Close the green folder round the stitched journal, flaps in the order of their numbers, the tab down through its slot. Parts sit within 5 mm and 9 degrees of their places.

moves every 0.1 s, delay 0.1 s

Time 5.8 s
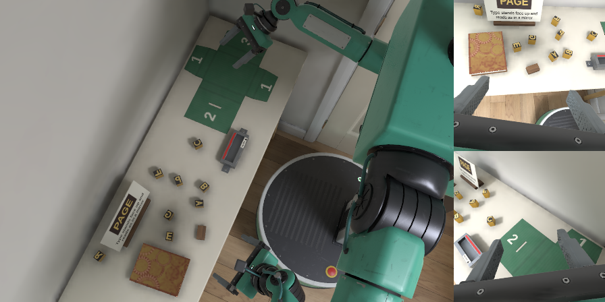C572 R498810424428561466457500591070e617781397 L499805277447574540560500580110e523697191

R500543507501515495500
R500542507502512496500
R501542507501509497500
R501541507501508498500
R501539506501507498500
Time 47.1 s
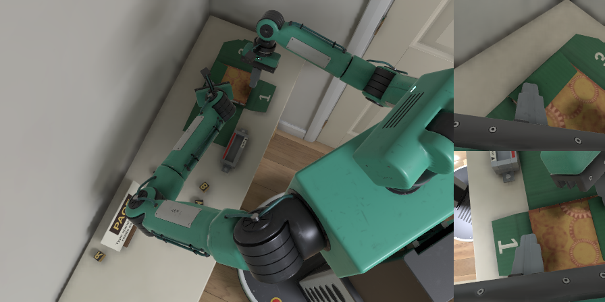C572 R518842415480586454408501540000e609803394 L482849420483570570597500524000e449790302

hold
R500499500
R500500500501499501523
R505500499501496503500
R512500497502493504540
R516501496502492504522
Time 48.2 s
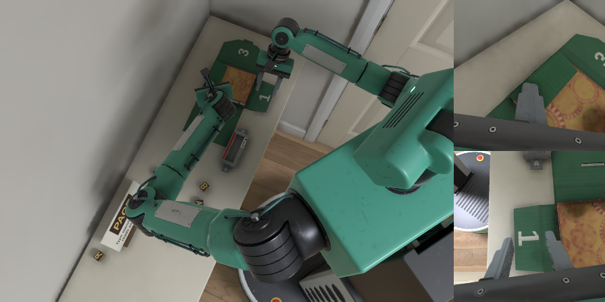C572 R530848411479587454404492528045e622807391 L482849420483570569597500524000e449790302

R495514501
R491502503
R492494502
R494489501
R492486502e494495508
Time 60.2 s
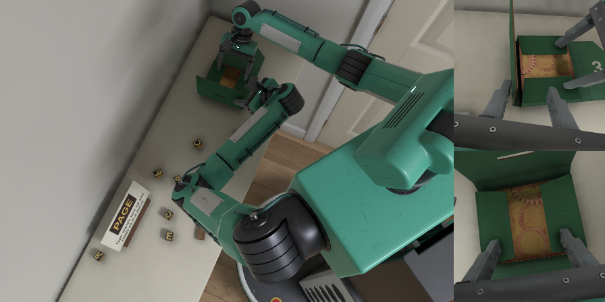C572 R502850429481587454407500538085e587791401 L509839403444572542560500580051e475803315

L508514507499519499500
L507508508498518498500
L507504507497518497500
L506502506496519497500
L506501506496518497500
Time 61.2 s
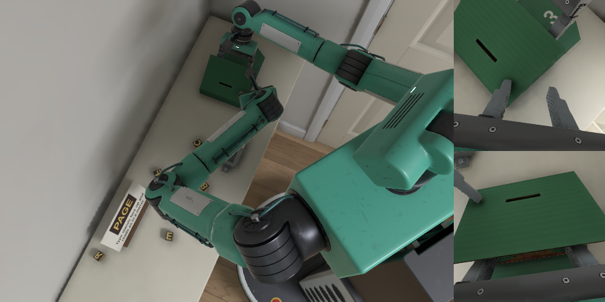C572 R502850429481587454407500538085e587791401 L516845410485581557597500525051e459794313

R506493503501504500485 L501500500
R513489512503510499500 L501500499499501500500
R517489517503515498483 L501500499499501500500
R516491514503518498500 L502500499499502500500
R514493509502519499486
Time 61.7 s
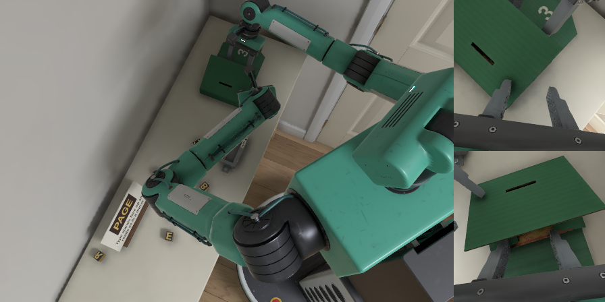C572 R507846434476589460415500552057e594793401 L516845410488583555598500520051e458792314

R512493506502519499500 L501500499500502499500
R510494506502519498487e517508496 L501501499499502499500
R508496506502519498500e514506496
R506498508502519499504 L501501499499501500500
R503499509501519500500 L501501499499502500500
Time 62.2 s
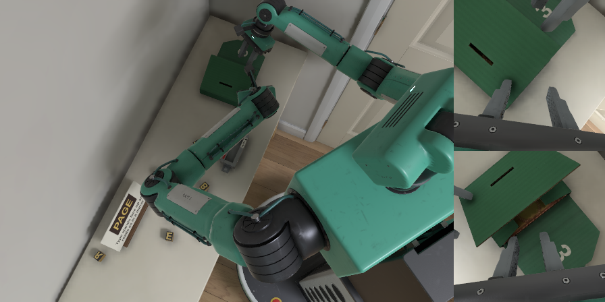C572 R512843439467591475439500580030e605799399 L517845410490584554598500518051e457791314

R500500509499519502503 L501502500498502500500
R499500509499518503500 L502504502497503500500
R499501510499519502504 L503508504495504500500
R498500510499519502500 L502511503493505500500
R498500510500518502504 L501510501494504501500
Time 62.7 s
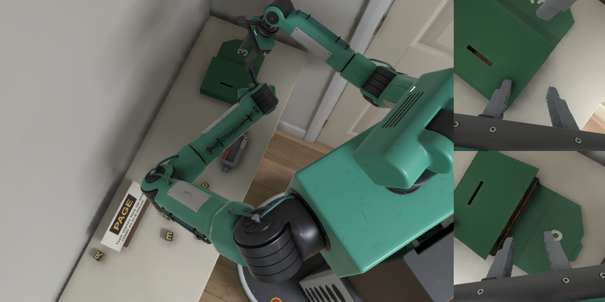C572 R512844444457590487472500596041e608803394 L517848411493587549599501512051e457790317

R499502510500518502500
R499503511500518503511
R499503512501516503500 L500504500500500499500
R499505512502514503512
R499506513503514502500
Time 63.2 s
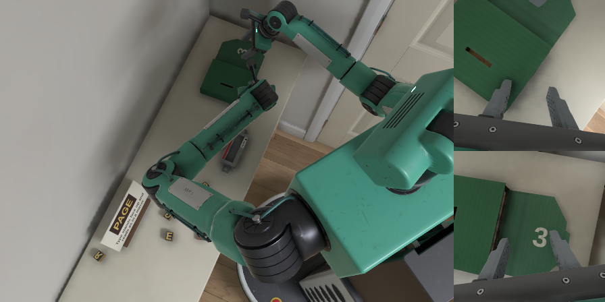C572 R512845451451587503504499600066e607806388 L518849411493589546600503509051e458789319

R500509512502514502511e499504494
R500510511502514503500e499504493
R500511509502514503511e497505490
R499511507503514503500e492506485
R500513505502511502500e488506482
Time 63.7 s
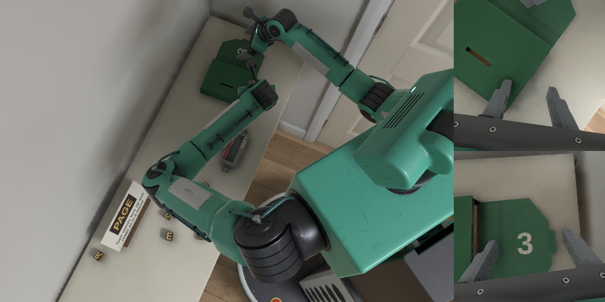C572 R511851457450585519530496595090e607809384 L518849411493589546600503509051e458789320

R500515502501506501500e488504486
R500512500e493501494 L501504501
R501506499 L502504503
L502504504
L502504504
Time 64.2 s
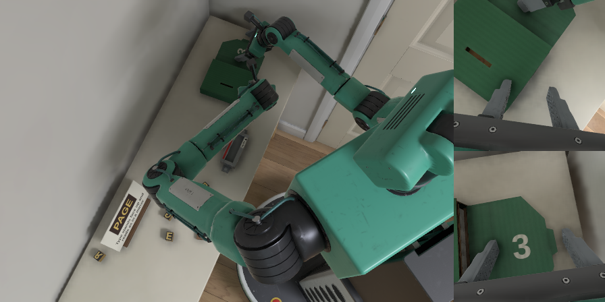C572 R511855458450583525538495592090e603811378 L518849411493589545599504509051e458789320

hold
hold
hold
R499504497495498501504
R497504495490497503500
R496503492493498502500
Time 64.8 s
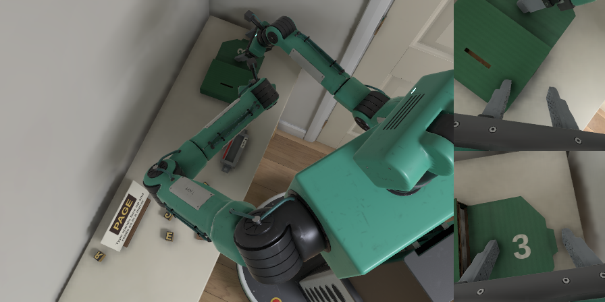C572 R511856458449583522537499593094e602810379 L518849412492589545599504510051e459789321

R495502490
R496501490498499500500
R497497492
R497491494
R497484493
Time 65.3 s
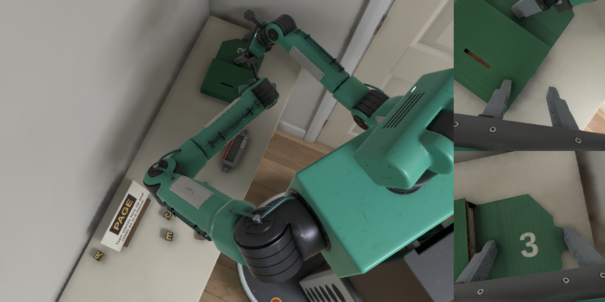C572 R510856456448584517536504593095e602810378 L518849412493589545599504509051e459789321

R496477489
R495472484 L500503500502501499500
R492470477 L500503500507502499500
R492473476498499500491e487503485 L500503501512504499500
R499489495500500499500e488500492 L500503499514505499500
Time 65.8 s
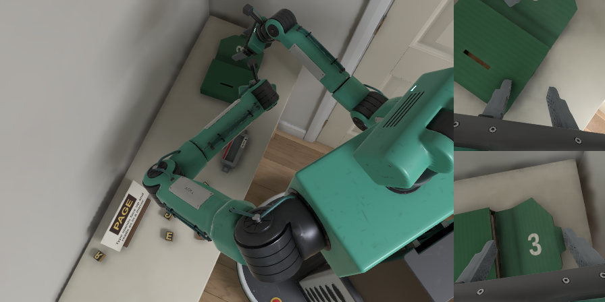C572 R508843451448584517536504593095e601811377 L518849412493587549600503509051e458789319

R506508519503500499489 L500503498515505499500
R510525528503499499500 L500503497514504499500
R509530522502500499500 L500503497513504499500
R506520511501500500500 L500504498508502499500
L500504498502501499500
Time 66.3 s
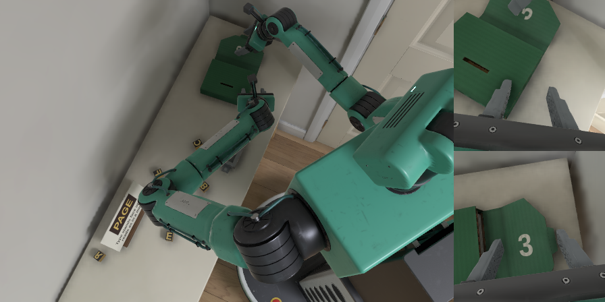C572 R510849458449584519536500593076e599810377 L518848412498571571600502501051e455793308

hold
hold
R499503501500499500486
R497506502
R498507501500499500500
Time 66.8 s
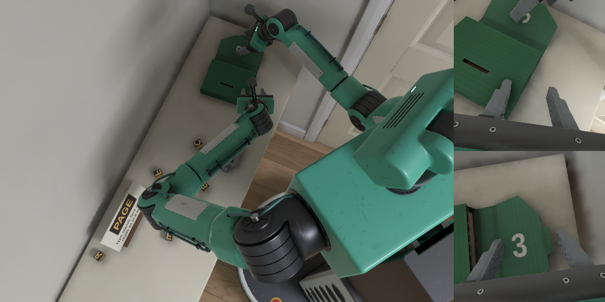C572 R511851459449584519535500594075e599810378 L518848411499569573600502499051e455793307

R499506499
R500506498
R500506498
R500506498502500499500
R499508496504500498500
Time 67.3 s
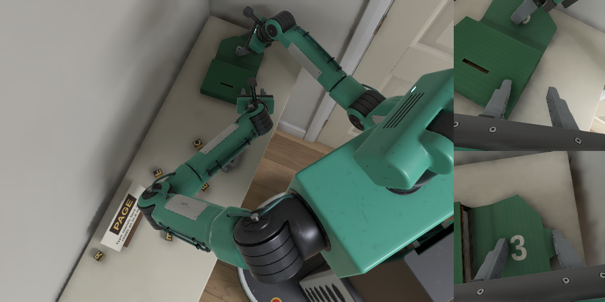C572 R510854459448584519534500594062e598810378 L518848411499569573600502499051e455793307

R499506495504500498500
R498502494504500498500
R498501493503500498500
R498501492502500499500
R498502493499499500500
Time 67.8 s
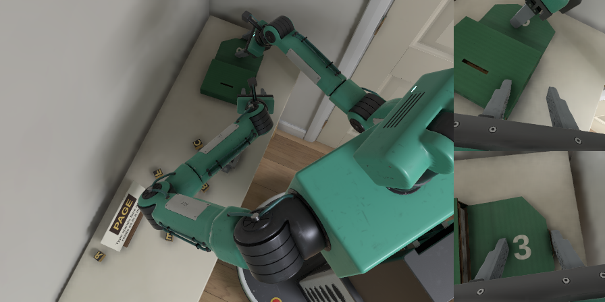C572 R510855458451584525535493594062e599811376 L518848412499569573600502499051e455793307

R498503494496499501500
R499504496493500502500
R499505496492500503500e499497507
R500504496494500502500
hold
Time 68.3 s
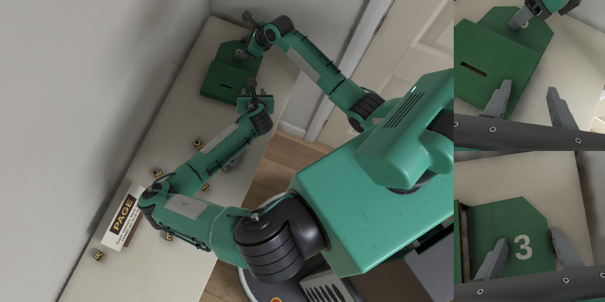C572 R509856457448583519534500594062e599810377 L518848412499569573600502499051e455793307

hold
hold
R500502502499502499490
R501501507499505499482
R501501509501507499500
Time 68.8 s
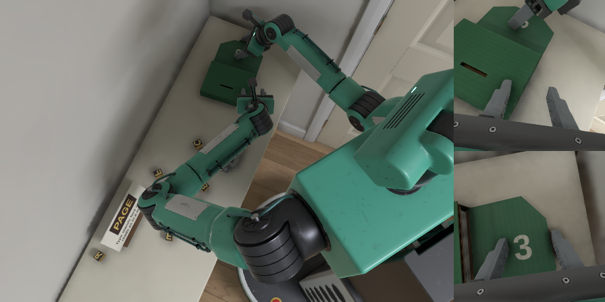C572 R509856458448584518536503593051e598810377 L518848411499569573600502499051e455793307

R500501506503507499500
R500502503506504498500
R500503501508502497500
R499503500508501498500
R499502500506500498494e496503491
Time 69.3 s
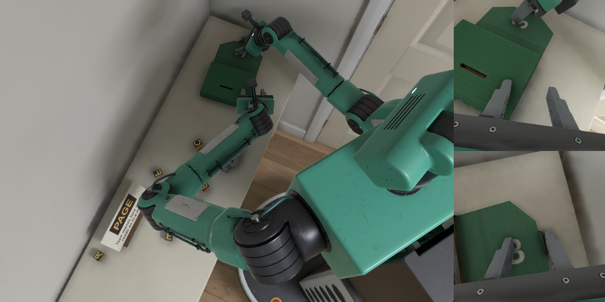C572 R509856459453583529543494590044e597811375 L518848411499569573600502499051e455793307

R499503499504500498500
R499504498503500498490
R499504497
R500504498500501500500
R500504498498501501500
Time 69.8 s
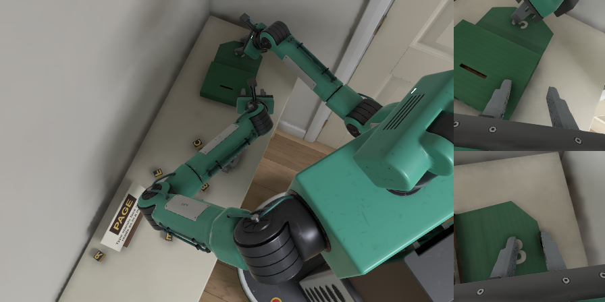C572 R509856459454582533543488590034e596812372 L518848411499569573600502500051e455793307

R500504498495500501500
R500505498492500502500
R500505498490500503500
R500504497493500502500
hold
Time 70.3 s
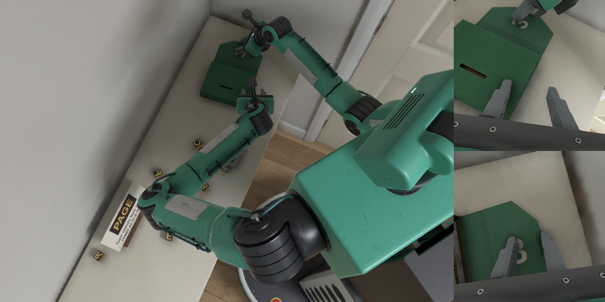C572 R509856459450584524544500590034e595811374 L518848411499569573600502500051e455793307

R500504498
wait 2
R499497497499499500516
R499491495500499499532
R505486493500499500500
R513487492498500501500
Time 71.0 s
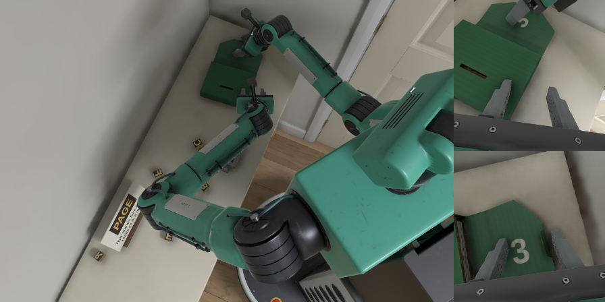C572 R508854457451584523543500590066e595811374 L518848411499569573600502500051e455794307

R520493493497499501500
R521498493497498501500
R514500496
hold
hold
